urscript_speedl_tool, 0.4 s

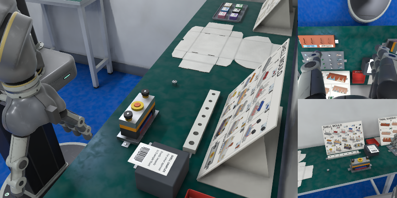R -235 462 408, 0 100 0, 47 0 88, 152, tips 0 -92 176, 30 90 178, 0 90 178, -30 90 178. Camera 670, -3 61 79, 100 5 0

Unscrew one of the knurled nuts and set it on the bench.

speedl(in_tool([-0.001, 0.022, -0.002, 0.00, 0.00, 0.22]), a=5)
rq_move(26)
set_thumb([0.000, 0.031, 0.000])
set_index([0.000, -0.031, 0.000])
set_middle([0.000, -0.031, 0.000])
set_ring([0.000, -0.031, 0.000])
